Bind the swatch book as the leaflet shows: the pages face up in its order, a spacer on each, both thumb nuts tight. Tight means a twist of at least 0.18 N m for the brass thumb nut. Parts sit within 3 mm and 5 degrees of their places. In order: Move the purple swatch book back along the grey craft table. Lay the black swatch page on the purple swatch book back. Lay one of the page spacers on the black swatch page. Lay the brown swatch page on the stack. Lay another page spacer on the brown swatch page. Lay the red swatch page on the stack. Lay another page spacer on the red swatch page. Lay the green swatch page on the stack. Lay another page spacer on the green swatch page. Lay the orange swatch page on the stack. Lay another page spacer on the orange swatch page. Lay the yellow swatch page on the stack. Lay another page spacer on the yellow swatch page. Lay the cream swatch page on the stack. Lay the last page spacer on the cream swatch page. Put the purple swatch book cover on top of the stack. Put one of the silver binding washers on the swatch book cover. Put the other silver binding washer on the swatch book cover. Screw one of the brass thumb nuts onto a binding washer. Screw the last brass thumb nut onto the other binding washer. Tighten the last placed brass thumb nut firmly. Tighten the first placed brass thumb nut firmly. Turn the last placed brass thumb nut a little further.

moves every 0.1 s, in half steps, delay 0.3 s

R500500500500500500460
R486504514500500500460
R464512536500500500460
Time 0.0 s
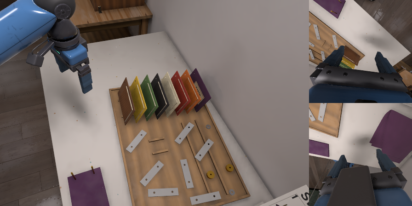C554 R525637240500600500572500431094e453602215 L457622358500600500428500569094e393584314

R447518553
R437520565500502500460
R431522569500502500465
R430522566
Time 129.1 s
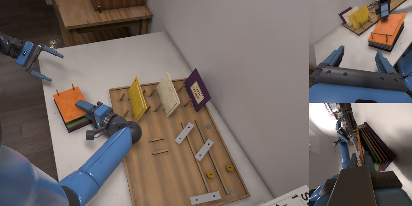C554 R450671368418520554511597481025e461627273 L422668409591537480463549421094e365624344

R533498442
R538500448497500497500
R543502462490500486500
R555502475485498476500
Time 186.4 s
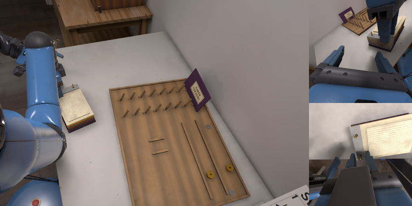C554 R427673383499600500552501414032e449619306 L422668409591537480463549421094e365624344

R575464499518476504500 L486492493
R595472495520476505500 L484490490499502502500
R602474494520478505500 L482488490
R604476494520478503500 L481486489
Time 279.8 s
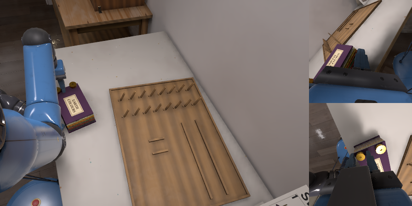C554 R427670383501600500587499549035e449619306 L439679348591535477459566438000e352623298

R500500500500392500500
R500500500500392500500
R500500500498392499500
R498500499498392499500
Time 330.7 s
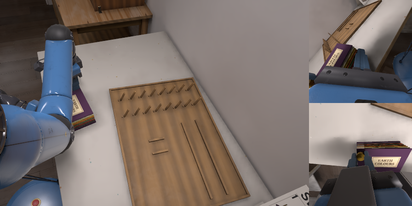C554 R441671390500600501555501417024e453617311 L439679348591535477459566438000e352623298

R502500501500560500500
hold
R501500498500504500500
hold
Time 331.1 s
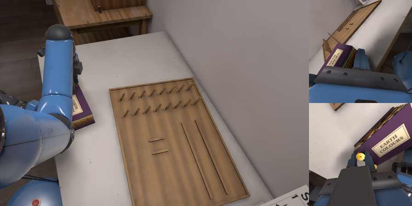C554 R440671390499600500477500403027e453617311 L438679348591535477459566438000e352623298

hold
R501500498500500500514
R501500498500500500510
hold
hold
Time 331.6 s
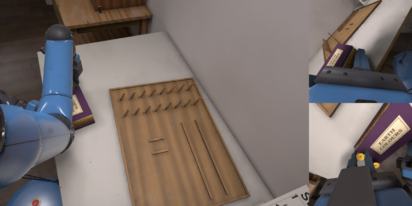C554 R440671390499600501473500404026e453617311 L438679348591535477459566438000e352623298

hold
hold
R492490497500496500500
R480474491501492498500
R460472480499484497500
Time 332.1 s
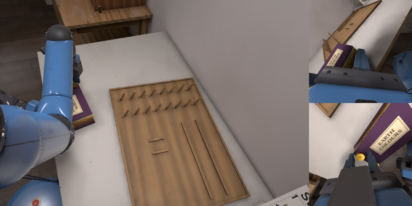C554 R441671390499600500473500404040e453617311 L438679348591535477459566438000e352623298

R440486471499474497500
R444506472499476497500
R466524482498486499500
R486526493498476499500
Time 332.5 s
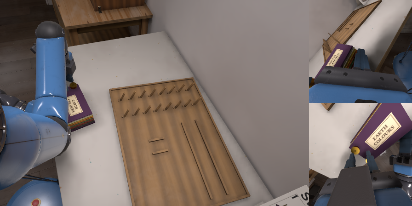C554 R432667386500600500486500401036e450618309 L438679348591535477459566438000e352623298

R496514499500448500500
R500502500499422502500
R500500500497404501500
R500500500498396499500
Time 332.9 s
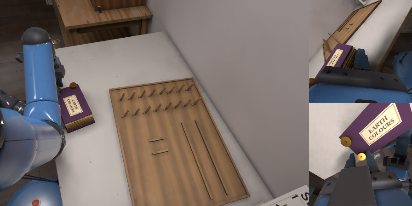C554 R427671384501600500510500401036e448618307 L438679348591535477459566438000e352623298

R500500500500394500500
R500500500499392502500
R500498500498392499500
R500498500498392499500
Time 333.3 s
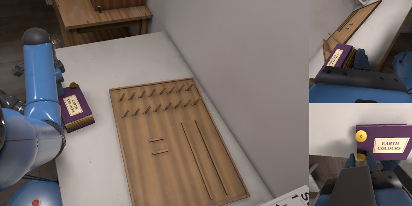C554 R427671383501600500577499436036e448618307 L438679348591535477459566438000e352623298

R500500500499392502500
R500500500499392502500
R500500500500392500500
R500500500500392500500
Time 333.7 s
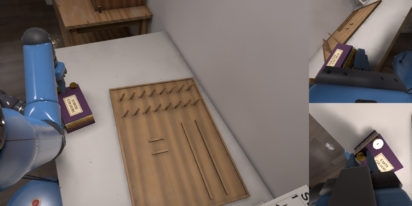C554 R427671384501600500599499514036e448618307 L438679348591535477459566438000e352623298

R500500500498392499500
R500500500498392499500
R500498500500392500500
R501500498500392500500
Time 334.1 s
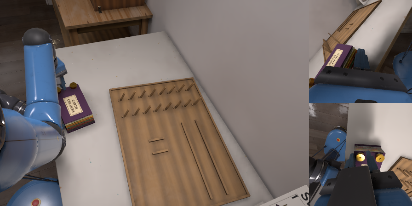C554 R427671383500600500564500577036e449619307 L438679348591535477459566438000e352623298

R500500500500392500500
R500500500498398499500
R500500500498412499500
R500500500500438500500
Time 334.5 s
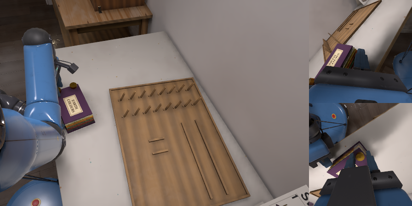C554 R427671383501600500476500597036e448619307 L438679348591535477459566438000e352623298

R500498500500472500500
hold
hold
hold
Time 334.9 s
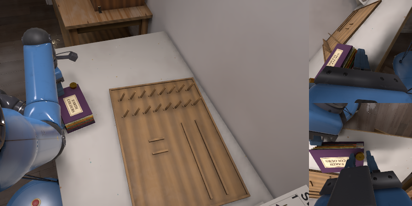C554 R427671383501600499435501576036e448618307 L438679348591535477459566438000e352623298

R502500501500502500464
hold
R500500500
hold
hold
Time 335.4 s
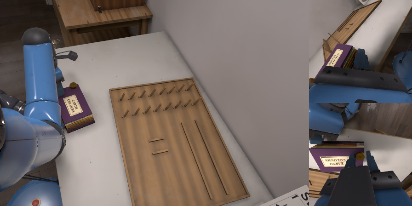C554 R427671384501600499435501576036e448618307 L438679348591535477459566438000e352623298

hold
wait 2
R500500500502540501500
R500500500502584501500
R499500502502602501500
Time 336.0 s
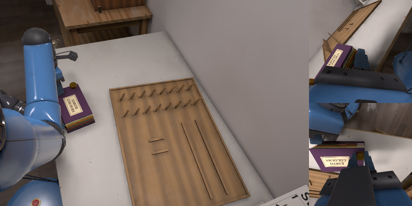C554 R428671383501600499435501576024e448618307 L439679348591535477459566438000e352623298

R499500502502606501500
R499500502502604501500
R499500504503592499500
R499500504503556499500
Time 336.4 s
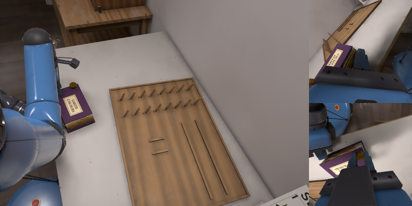C554 R428671383501600499481501598024e448618307 L439679348591535477459566438000e352623298

hold
hold
hold
R500500500500502500520 L493496495
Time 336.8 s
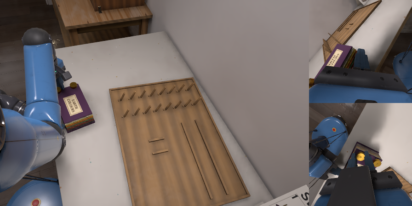C554 R427671383501600500543500590026e448618307 L438679348591535477459566438000e352623298

L486492491
L482488490
L484488490
L484490490
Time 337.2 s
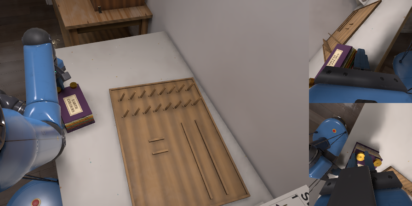C554 R427671383501600499543500590025e448618307 L437678347591535477458566438000e351622296

L482490490
L484490490
L488492492
hold
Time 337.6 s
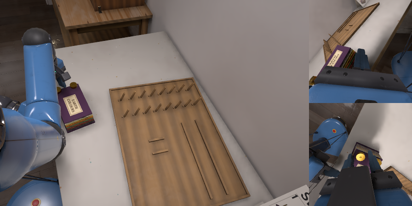C554 R427671383501600500544500590045e448618307 L434676345591535477459566438000e351621292

hold
hold
hold
R500478500 L500498500500500500530
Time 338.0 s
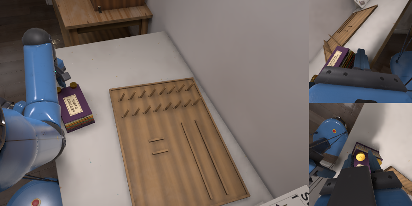C554 R427671383501600500544500590045e448618307 L432674344591535477459566438000e352620290

R500456500
R500446500
R500444500
R500454500
R500470500
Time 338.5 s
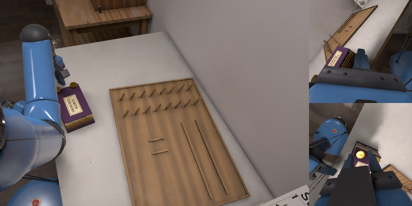C554 R427665383501600500544500590045e448618308 L432674344591535477459566438003e352620290

R500486500
L500500500
hold
hold
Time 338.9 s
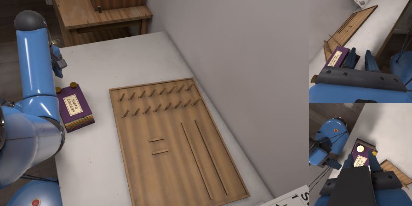C554 R427656383501600500544500590045e448617309 L432674344591535477459566438030e352620290

L498480489
L498458476
L497448467
L497448467
L497454473
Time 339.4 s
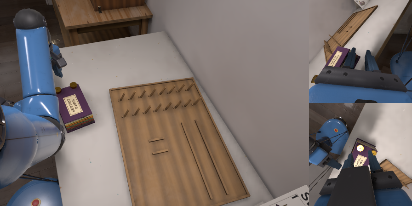C554 R427656384501600499544500590045e448617309 L431671342591535477458566438030e349619287

L498466480
L500482489
hold
hold
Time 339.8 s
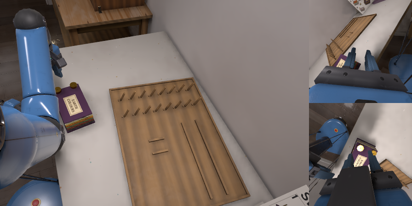C554 R427656383501600500544500590045e448617309 L431661336591535477458566438030e344615281

hold
hold
hold
hold
